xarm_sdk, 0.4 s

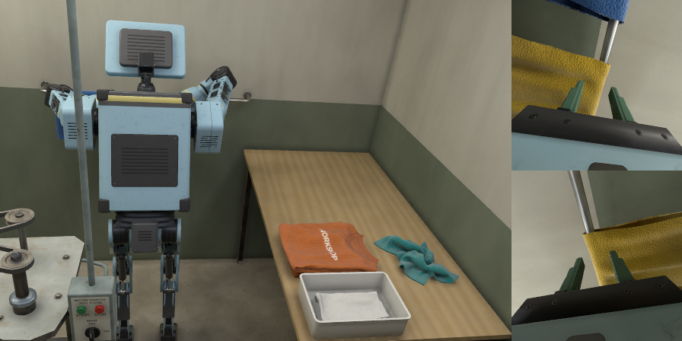R 509 -93 1118, 100 1 -1, -1 1 -100, 47. L 513 81 1116, 100 -4 -1, 1 -1 100, 47. Base. Camera -1753 -37 1981, 86 -21 -47, -18 -98 11
right.set_servo_cartesian([508.9, -93.2, 1117.7, -90.8, 0.5, -89.7])
right.set_gripper_position(366)
left.set_servo_cartesian([513.0, 80.7, 1116.2, 90.7, -0.4, 87.8])
left.set_gripper_position(361)
base.move(0.0, 0.0, 0.0)

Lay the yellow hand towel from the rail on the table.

right.set_servo_cartesian([534.1, -93.7, 1118.6, -85.0, 0.4, -89.7])
right.set_gripper_position(343)
left.set_servo_cartesian([537.9, 79.1, 1117.7, 84.7, -0.2, 87.3])
left.set_gripper_position(338)
base.move(-0.1, -0.1, 0.0)
